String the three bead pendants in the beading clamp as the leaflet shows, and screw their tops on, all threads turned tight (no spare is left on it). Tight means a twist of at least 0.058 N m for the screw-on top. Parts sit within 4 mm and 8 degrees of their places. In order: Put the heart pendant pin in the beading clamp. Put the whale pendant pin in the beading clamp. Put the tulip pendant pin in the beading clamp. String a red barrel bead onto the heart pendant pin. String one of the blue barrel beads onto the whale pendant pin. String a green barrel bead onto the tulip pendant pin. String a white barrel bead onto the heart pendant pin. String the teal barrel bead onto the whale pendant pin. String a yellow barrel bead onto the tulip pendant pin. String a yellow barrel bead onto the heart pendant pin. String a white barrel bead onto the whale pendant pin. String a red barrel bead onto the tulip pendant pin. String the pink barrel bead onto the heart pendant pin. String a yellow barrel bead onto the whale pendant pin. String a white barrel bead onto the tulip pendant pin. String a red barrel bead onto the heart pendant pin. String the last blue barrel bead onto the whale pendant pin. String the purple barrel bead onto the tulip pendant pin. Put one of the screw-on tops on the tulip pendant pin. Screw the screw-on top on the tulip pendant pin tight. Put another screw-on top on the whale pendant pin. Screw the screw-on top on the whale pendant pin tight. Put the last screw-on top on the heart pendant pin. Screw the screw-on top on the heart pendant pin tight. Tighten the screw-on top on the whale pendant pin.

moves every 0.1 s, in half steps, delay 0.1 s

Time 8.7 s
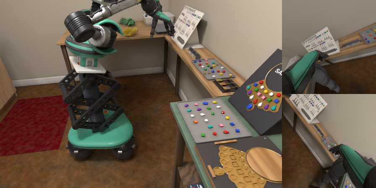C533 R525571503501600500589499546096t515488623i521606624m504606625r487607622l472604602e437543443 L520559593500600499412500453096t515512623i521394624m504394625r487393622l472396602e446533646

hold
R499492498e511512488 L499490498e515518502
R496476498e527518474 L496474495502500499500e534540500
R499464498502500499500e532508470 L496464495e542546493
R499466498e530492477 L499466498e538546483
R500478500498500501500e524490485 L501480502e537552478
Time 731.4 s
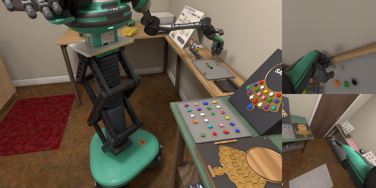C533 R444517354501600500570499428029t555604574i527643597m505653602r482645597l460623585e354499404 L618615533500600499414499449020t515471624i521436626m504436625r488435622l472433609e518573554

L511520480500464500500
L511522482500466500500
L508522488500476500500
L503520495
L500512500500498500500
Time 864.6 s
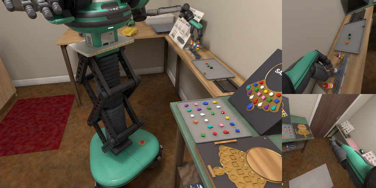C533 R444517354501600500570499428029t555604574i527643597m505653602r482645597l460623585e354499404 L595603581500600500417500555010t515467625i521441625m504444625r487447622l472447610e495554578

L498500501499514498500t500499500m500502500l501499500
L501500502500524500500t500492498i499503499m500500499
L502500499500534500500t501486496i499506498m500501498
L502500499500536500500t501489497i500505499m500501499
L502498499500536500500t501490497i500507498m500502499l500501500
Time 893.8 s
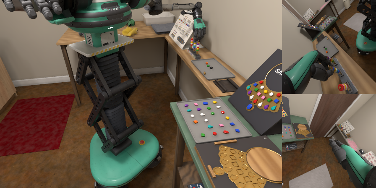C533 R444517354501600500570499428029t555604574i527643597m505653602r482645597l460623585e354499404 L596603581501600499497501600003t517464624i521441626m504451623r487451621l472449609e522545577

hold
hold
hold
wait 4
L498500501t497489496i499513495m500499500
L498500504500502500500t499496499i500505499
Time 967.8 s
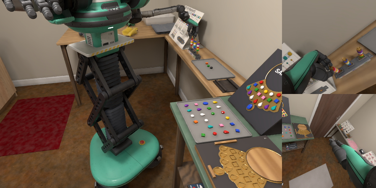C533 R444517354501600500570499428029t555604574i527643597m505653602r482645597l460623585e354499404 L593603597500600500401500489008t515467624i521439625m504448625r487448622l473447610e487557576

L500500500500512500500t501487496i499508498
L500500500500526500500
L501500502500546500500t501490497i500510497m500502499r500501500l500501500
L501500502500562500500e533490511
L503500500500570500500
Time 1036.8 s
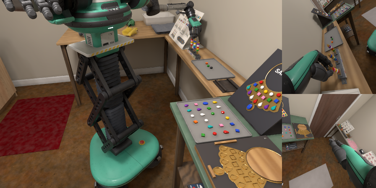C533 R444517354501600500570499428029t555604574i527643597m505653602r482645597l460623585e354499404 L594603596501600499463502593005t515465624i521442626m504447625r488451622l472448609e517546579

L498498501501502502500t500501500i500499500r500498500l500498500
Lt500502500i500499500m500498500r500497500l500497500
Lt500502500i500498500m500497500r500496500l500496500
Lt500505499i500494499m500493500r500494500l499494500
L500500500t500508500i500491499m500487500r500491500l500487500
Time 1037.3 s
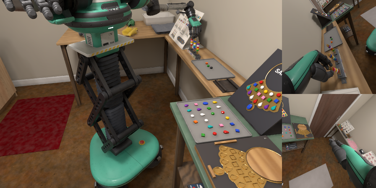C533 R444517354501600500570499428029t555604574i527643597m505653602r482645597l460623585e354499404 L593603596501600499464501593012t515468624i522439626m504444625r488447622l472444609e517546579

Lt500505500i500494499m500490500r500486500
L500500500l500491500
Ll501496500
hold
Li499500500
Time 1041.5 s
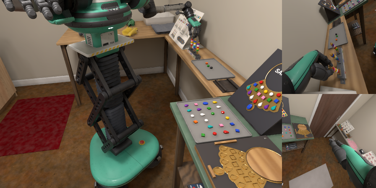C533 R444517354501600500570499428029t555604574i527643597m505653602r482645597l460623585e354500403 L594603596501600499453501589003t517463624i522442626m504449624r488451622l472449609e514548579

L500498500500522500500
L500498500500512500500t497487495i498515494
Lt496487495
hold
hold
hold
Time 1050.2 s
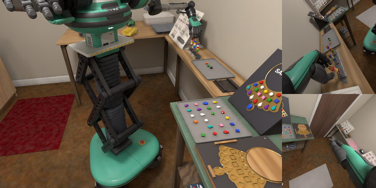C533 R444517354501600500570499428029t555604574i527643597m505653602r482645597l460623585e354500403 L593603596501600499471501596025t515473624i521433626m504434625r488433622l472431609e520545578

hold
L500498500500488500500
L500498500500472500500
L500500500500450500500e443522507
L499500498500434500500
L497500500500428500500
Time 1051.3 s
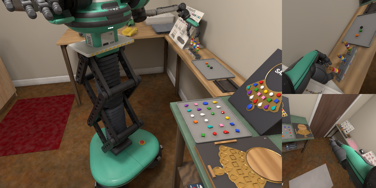C533 R444517354501600500570500428029t555604574i527643597m505653602r482645597l460623585e354499404 L593603596500600499404501529025t515473624i521433626m504434625r488433622l472431609e493555577

L499500498500482500500t500496500i500506499m500505500r500506500l500505500
Li500505500l500505500
Lt500496500i500504500m500505500r500506500l500505500
L500500500500498500500t500497500i500504500m500505500r500506500l500505500
Lt500497500i500505500m500505500r500506500l500505500
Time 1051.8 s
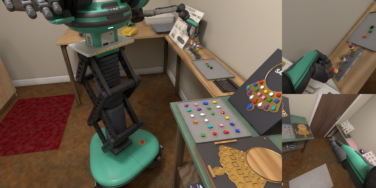C533 R444517354501600500570500428029t555604574i527643597m505653602r482645597l460623585e354499404 L593603596500600499402501520013t515468624i521440625m504440625r488441622l472438609e491556577

Lt500497500m500505500r500506500l500505500
Lt500499500i500501500m500505500r500506500l500505500
Lt500501500i500499500m500505500l500505500
L501500502500502500500t500499500i500501500m500503500l501505500
L501500502500508500500t501493498i500505498m500500499
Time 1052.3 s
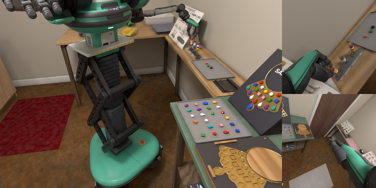C533 R444517354501600500570499428029t555604574i527643597m505653602r482645597l460623585e354499404 L593603596500600499402501520009t515468624i521441626m504448625r488449622l472446609e491556577

L502500499500516500500t501487497i500508498m500501499
L502500499500528500500t501484495i499510497m500502498r500501500l500501500
L500500500500536500500i499510497
L500498500500540500500t501486496i499512496m501503499r500502500l500501500
L501498502500542500500i499513496m501503499
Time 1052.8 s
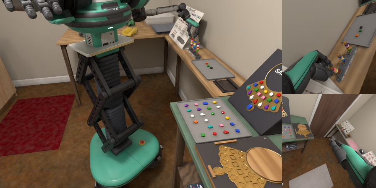C533 R444517354501600500570499428029t555604574i527643597m505653602r482645597l460623585e354499404 L593603596500600499411501546004t515464624i521442626m504448624r488450622l473448609e496554578

L503500500500542500500t501486495i499513495
L502500499500542500500i499514495
L502500499500542500500t499486495
L500500500500542500500t498486495
L500498500500540500500
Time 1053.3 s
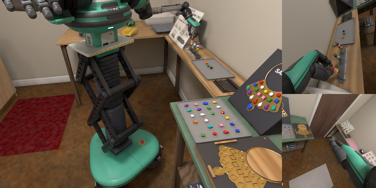C533 R444517354501600500570499428029t555604574i527643597m505653602r482645597l460623585e354499404 L594603596501600499436501577003t518463624i522442626m504449624r488451622l473448609e507550579

L500500500500540500500
L502500499501542502500
L502498499501540502500
L500498500500532500500
L500500500500522500500
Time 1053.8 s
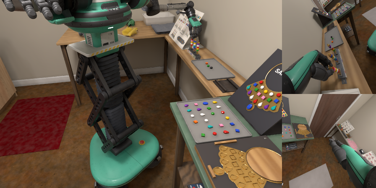C533 R444517354501600500570499428029t555604574i527643597m505653602r482645597l460623585e354499404 L594603596501600499467501594003t517463624i522442626m504449624r488451622l473448609e519545579

Lt497487495i498514494
hold
hold
hold
L500498500500502500500t496491497i499512496m500500501
hold
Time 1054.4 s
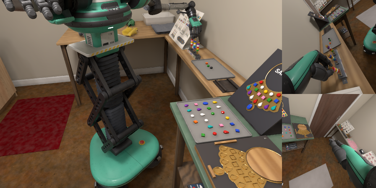C533 R444517354501600500570499428029t555604574i527643597m505653602r482645597l460623585e354499404 L594603596501600499471501596003t517464624i521442626m504449624r488451622l473448609e521545578

L500498500500500500500
Lt497491497m500501499
hold
Lt498493498i499509497
L498500501t499497499i500503499m500501500
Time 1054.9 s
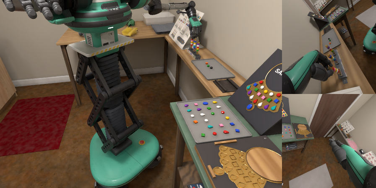C533 R444517354501600500570499428029t555604574i527643597m505653602r482645597l460623585e354499404 L594603596501600499471501596004t515464624i521442626m504448625r488451622l473448609e521545578

L497500503t500501500i500499500m500500501
Lt500501500i500498500m500498501r500498500l500498500
Lt500502500i500498500m500497500r500497500l500497500
Lt500502500i500498500m500496500r500496500l500496500
Lt500505500i500496500m500493500r500494500l500494500
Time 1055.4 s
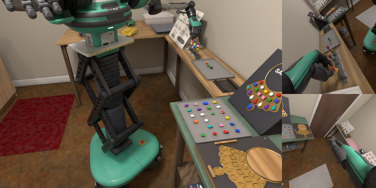C533 R444517354501600500570499428029t555604574i527643597m505653602r482645597l460623585e354499404 L593603596501600499472501596009t515467624i521439626m504446625r488449622l473446609e520545578

Lt500508500i500493499m500487500r500485500l500486500
L500498500t500505500i500495499
Lr500490500l500490500
hold
hold
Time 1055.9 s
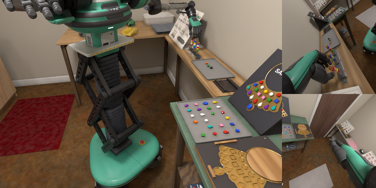C533 R444517354501600500570499428029t555604574i527643597m505653602r482645597l460623585e354499404 L593603596501600499472501596025t515473624i521433625m504433625r487433622l473432609e520545578

hold
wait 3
L500500500500486500500
L500500500500468500500
L497500500500450500500e438522508
L497500500500436500500
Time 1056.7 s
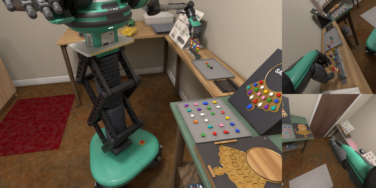C533 R444517354501600500570500428029t555604574i527643597m505653602r482645597l460623585e354499404 L594603596501600499456501590025t515473624i521433625m504433625r487433622l473431609e513548579

L497500500500428500500
L500498500499426498500
L502498499499426498500
L500500497500430500500
L499500498500444500500
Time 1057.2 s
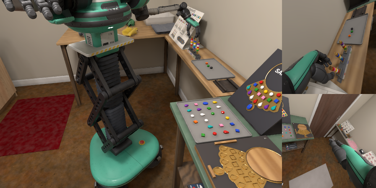C533 R444517354501600500570500428029t555604574i527643597m505653602r482645597l460623585e354499404 L593603596500600499410501543025t515473624i521433625m504433625r487433622l473431609e494554578

L500500500500462500500t500497500i500502500m500503500r500504500l500503500e472502498
L502500499500480500500t500495500i500505500m500505500r500506500l500505500
Ll500505500
Lt500496500i500505500m500505500r500506500l500505500
Lt500496500i500505500m500505500r500506500l500505500
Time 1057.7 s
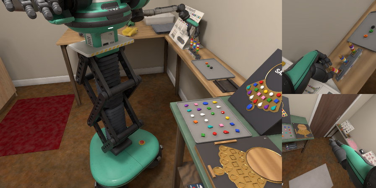C533 R444517354501600500570499428029t555604574i527643597m505653602r482645597l460623585e354499404 L593603596500600500402500520016t515469624i521437625m504437625r487438622l473435609e491555578

Li500505500m500505500r500506500l500505500
Lt500496500i500505500m500505500r500506500l500505500
Lt500501500i499500500m500505500r500506500l500505500
Lm500505500l500505500
Lm500505500l500505500
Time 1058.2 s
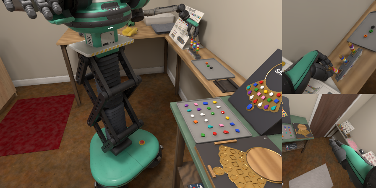C533 R444517354501600500570499428029t555604574i527643597m505653602r482645597l460623585e354499404 L593603596500600499402500520009t515467625i521441626m504445625r487448622l472443609e491555578

L498500501500506500500t500493498i500505499m500500499
L498500501500516500500t501487497i500508498m500500499
L500500500500528500500t500490498i500507499
L500500500500536500500t500493498i500506498m500501499
L500500500500540500500t500492498i499508497m501502499
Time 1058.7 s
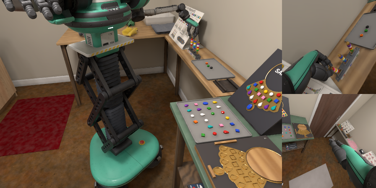C533 R444517354501600500570499428029t555604574i527643597m505653602r482645597l460623585e354499404 L593603596500600500406501535006t515464624i521441626m504446625r487449622l472447609e494554578

L500500500500542500500t500491497i499510497
L502500499500542500500t501489497i499509497
L502500499500542500500i500510496m500502499r500501500l500501500
L500500500500542500500t500488496i500511496
L501500502500542500500
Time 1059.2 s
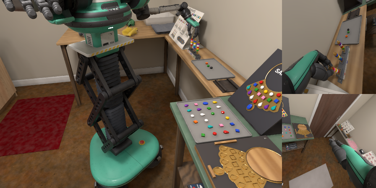C533 R444517354501600500570499428029t555604574i527643597m505653602r482645597l460623585e354499404 L593603596501600499427501568005t516464624i521442626m504447624r487450622l472448609e504551579

L501500502500540500500t500487496
L500498500500540500500t500488496
L500498500500542500500
L502498499500540500500
L502498499500532500500
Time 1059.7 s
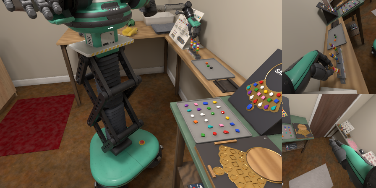C533 R444517354501600500570499428029t555604574i527643597m505653602r482645597l460623585e354499404 L593603596502600499458502591004t517463624i522441626m504447624r487450622l472448609e516546579

L500498500501522502500
L500500500501512502500
hold
hold
hold
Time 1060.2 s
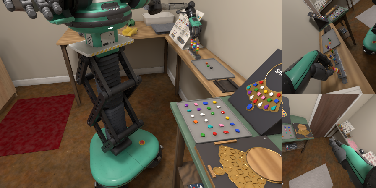C533 R444517354501600500570499428029t555604574i527643597m505653602r482645597l460623585e354499404 L594603596501600499472501596004t517463624i522441626m504447624r487450622l472448609e520544579

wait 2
Li498512496m500502500
hold
Lt499491497i499510497m500501500
Lt500496499i500504499
L498498501t500501500i501500500m500499499
Lt500501500i500499500r500498500l500498500
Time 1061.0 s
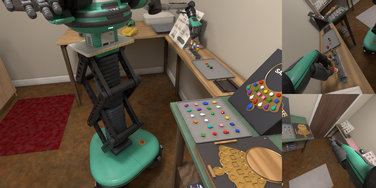C533 R444517354501600500570499428029t555604574i527643597m505653602r482645597l460623585e354499404 L594603596501600499471501596005t517464624i522441626m504447625r487450622l472448609e520544579

Lt500502500i500498500m500497500r500497500l500497500
Li500498499m500497500r500496500l500496500
Lt500505499i500495499m500493500r500494500l500494500
Lt499508500i500493499m500489500r500490500l500487500
Lt499506500i499495500m500490501r500486500
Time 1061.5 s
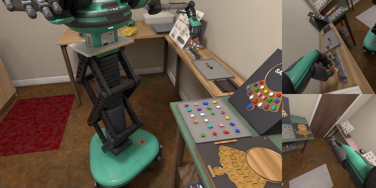C533 R444517354501600500570499428029t555604574i527643597m505653602r482645597l460623585e354499404 L593603596501600499471501596014t517468624i522437626m504442624r487445622l472443609e520544579

Lr500490500l500490500
Lt499501500
hold
hold
hold
hold
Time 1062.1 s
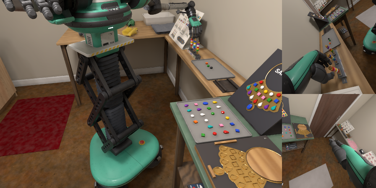C533 R444517354501600500570499428029t555604574i527643597m505653602r482645597l460623585e354499404 L593603596501600499471501596025t515473624i521433626m504433625r487433622l472431609e520544579

hold
L501500502500486500500
L501500502500468500500
L498502501500450500500e441520509
L497500500500436500500
L499498498500428500500
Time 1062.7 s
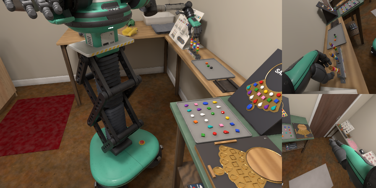C533 R444517354501600500570499428029t555604574i527643597m505653602r482645597l460623585e354499404 L593603596500600499440501580025t515473624i521433626m504433625r487433622l472431609e509549580

L499500498500426500500
L500500497500426500500
L500500497500430500500
L502498499499444498500e460528482
L500500500499460498500t500497500i500504500m500503500r500504500l500503500
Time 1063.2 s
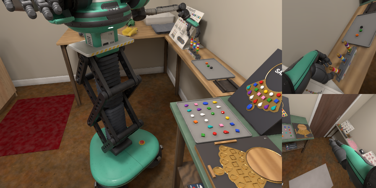C533 R444517354501600500570500428029t555604574i527643597m505653602r482645597l460623585e354499404 L593603596500600499404500528025t515473624i521433626m504433625r487433622l472431609e493555577

L500500500500480500500t500495500i500506500m500505500r500506500l500505500
Li500506500m500505500l500506500
Lt500496500i500506500m500505500r500506500l500506500
L500500500500500500500t500497500i500506500m500505500r500506500l500506500
Lt500497500i500506500m500505500r500506500l501506500
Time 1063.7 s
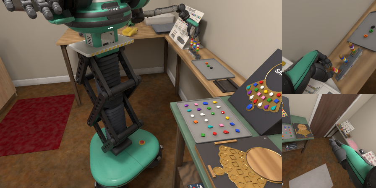C533 R444517354501600500570499428029t555604574i527643597m505653602r482645597l460623585e354499404 L593603596500600499402500519012t515467624i521441626m504440625r487441622l472439609e491556576

Lt500501500i500502499m500505500r500506500l501506500
Lm500505500r500506500l500506500
Lm500506500l500505500
Lt500496499i500503499m500500499
L502500499500508500500t501491498i500505499m500500499
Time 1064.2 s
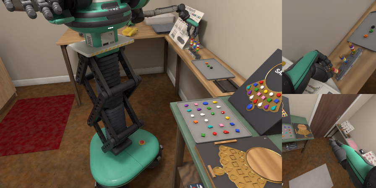C533 R444517354501600500570499428029t555604574i527643597m505653602r482645597l460623585e354499404 L593603596500600499402500519009t515469624i521442625m504448625r487449622l472447609e491556576

L502500499500516500500t501491498i499506499
L503500500500528500500
L501500502500538500500i499507498m500501500r500501500l500501500
L501500502500540500500t500493498i500508497
L502500499500540500500t500492498
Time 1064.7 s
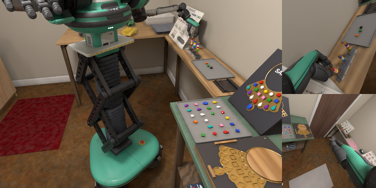C533 R444517354501600500570499428029t555604574i527643597m505653602r482645597l460623585e354499404 L594603596500600499411501545006t516466624i521443626m504447625r487450622l472448609e497555578

L502500499500542500500t500491497i500509497m500502499l500501500
L502500499500542500500t500489497
L502500499500542500500t499488497
L502500499500542500500i499509497m501503499r500501500
L500500500500540500500t499490497
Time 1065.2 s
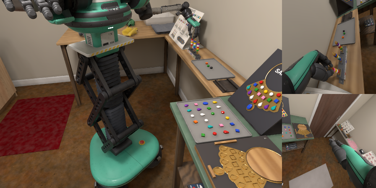C533 R444517354501600500570499428029t555604574i527643597m505653602r482645597l460623585e354499404 L594603596501600499435501576004t516464624i522443626m504447625r487450622l472449609e507551579

L500500500500540500500
L500500500500542500500
L502500499500540500500
L502500499500532500500
L500500500501522502500
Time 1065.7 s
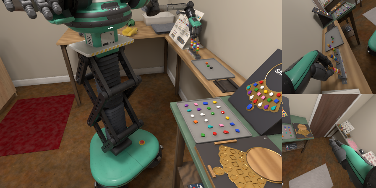C533 R444517354501600500570499428029t555604574i527643597m505653602r482645597l460623585e354499404 L594603596502600499466502594004t517464624i522443626m504447625r487451622l472449609e519546578

L500500500501512502500
hold
hold
Lt497491497
hold
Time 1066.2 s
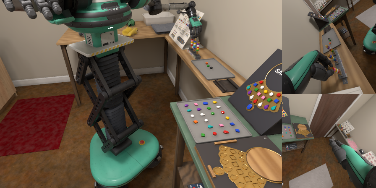C533 R444517354501600500570499428029t555604574i527643597m505653602r482645597l460623585e354499404 L594603596501600499471501596004t517464624i522443626m504448625r487451622l472449609e521545578

hold
hold
hold
L496500501t498492498i499508498
L494498502t499497499i499503499m500501499
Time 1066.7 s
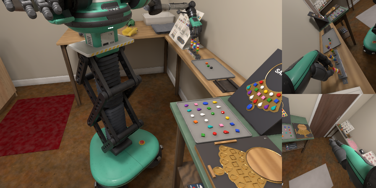C533 R444517354501600500570500428029t555604574i527643597m505653602r482645597l460623585e354499404 L594603596501600499471501596005t516465624i522443626m504448625r487451622l472449609e520545578

Lt500501500i500499500m500499500
L498500501t500501500r500498500l500498500
Lt500502500i500498500m500498500r500497500l500497500
Lt500502500i500498500m500497500r500496500l500496500
Lt500505499i500494499m500493500r500494500l500494500
